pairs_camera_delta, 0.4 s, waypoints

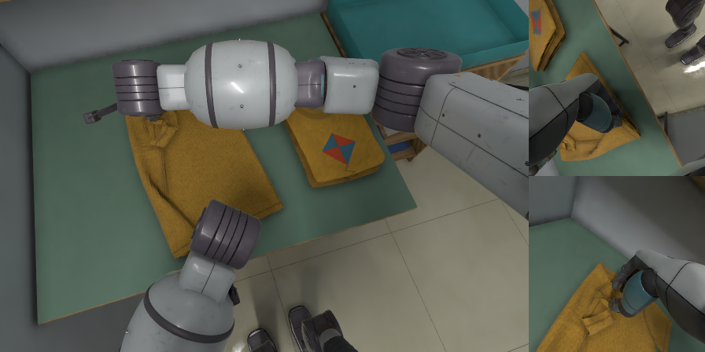R -274 -167 753, -4 33 94, -36 -89 30, 25, tips 21 35 153, 30 80 155, 6 81 155. L -137 137 682, -72 26 65, -61 22 -76, 0, tips 19 -50 153, 30 -63 155, 6 -58 153. Base. Camera 721, 2 -38 -93

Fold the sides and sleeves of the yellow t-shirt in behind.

R: position x=-13 y=+12 z=+24 rotation rx=-1.6 ry=+3.7 rz=+8.2 grip=-1 thumb thumb_x=+1 thumb_y=+1 thumb_z=-1 index index_x=+0 index_y=+0 index_z=+0 middle middle_x=+0 middle_y=+0 middle_z=+0 | L: position x=+0 y=+0 z=+0 thumb thumb_x=+5 thumb_y=-27 thumb_z=-11 index index_x=-1 index_y=+21 index_z=-9 middle middle_x=+0 middle_y=+6 middle_z=-3 | base forward=+0 left=+0 turn_left=+0.0
